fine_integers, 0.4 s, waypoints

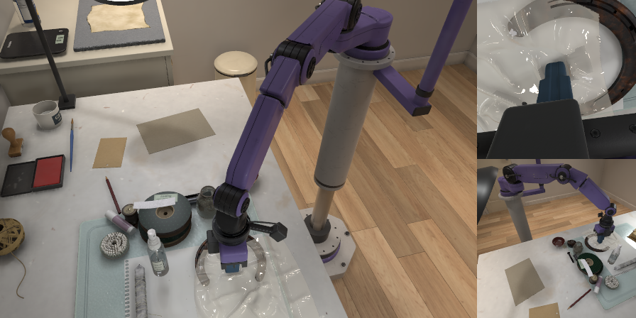R 476 440 779, 0 0 -100, -13 -99 0, 0. Camera 567 829 1486, -18 -69 -70, -97 24 1
47566,43966,77932,-31345,2017,59,0

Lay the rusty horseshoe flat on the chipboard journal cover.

47302,41259,80353,-31345,2016,59,3700
